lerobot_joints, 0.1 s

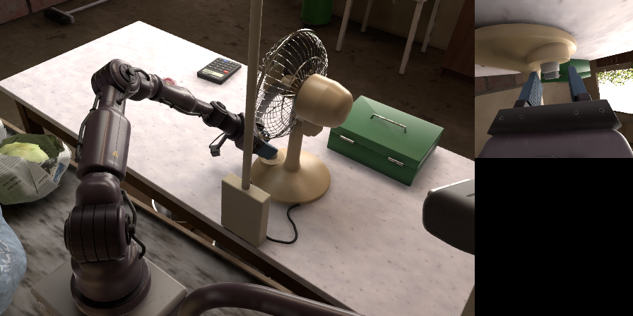R joints -46 71 -42 82 -26 20 100, 556 65 70, 58 -50 -64, 65 76 0, 46. Camera -228 -420 833, 60 45 -66, 62 -79 3
{"j1.pos": -45.9, "j2.pos": 71.1, "j3.pos": -42.1, "j4.pos": 81.9, "j5.pos": -26.2, "j6.pos": 19.6, "j7.pos": 99.6, "grip.pos": 49}

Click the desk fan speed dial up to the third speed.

{"j1.pos": -44.2, "j2.pos": 72.4, "j3.pos": -41.9, "j4.pos": 80.5, "j5.pos": -26.2, "j6.pos": 18.9, "j7.pos": 99.2, "grip.pos": 49}
